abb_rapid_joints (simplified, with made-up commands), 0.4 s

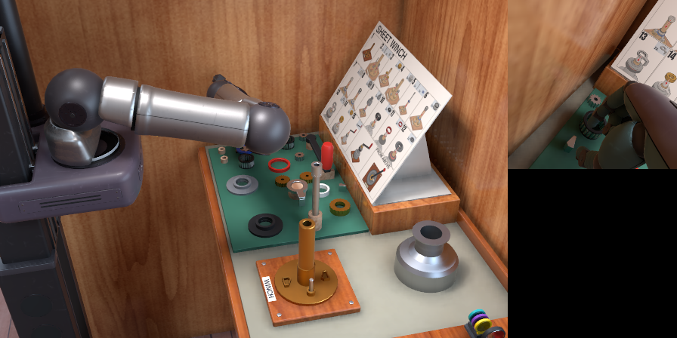R joints 8 104 71 99 21 -66 -74, 491 378 62, 12 24 -96, 96 21 17, 16, tips 15 26 124, 15 68 126, 6 44 75, -10 40 66, -21 40 59. Torso joints 805. Base. Camera 206 -1041 954, 14 81 -57, 98 -19 -3
MoveAbsJ [7.6,103.8,70.7,99.3,21.4,-65.6,-73.9], v10, fine, tool0;
g_MoveTo 15.5;
Set_thumb [14.9,25.6,124.2];
Set_index [15.2,68.5,125.8];
Set_middle [6.5,43.8,74.5];
Set_ring [-10.2,40.2,66.0];
Set_little [-21.1,39.6,59.1];
Set_torso [804.8];
Set_base [0.0,0.0,0.0];

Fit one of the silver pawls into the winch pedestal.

MoveAbsJ [5.8,105.7,69.2,96.6,19.2,-64.5,-72.4], v60, fine, tool0;
g_MoveTo 15.7;
Set_thumb [14.9,24.8,124.9];
Set_index [15.0,68.7,125.8];
Set_middle [6.4,43.7,74.6];
Set_ring [-10.3,40.2,66.1];
Set_little [-21.5,39.6,58.4];
Set_base [-0.2,-0.1,0.0];
